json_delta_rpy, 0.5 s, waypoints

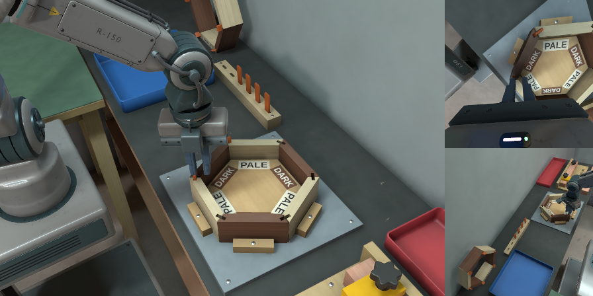R 339 -214 86, 0 0 -100, 83 -56 0, 14. Camera 117 -742 654, 34 65 -68, 86 -51 -7

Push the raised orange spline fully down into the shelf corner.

{"arm": {"position": {"x": 2.7, "y": 4.1, "z": 8.4}, "rotation": {"roll": 0.1, "pitch": 0.1, "yaw": 0.5}, "grip": 0.22}}
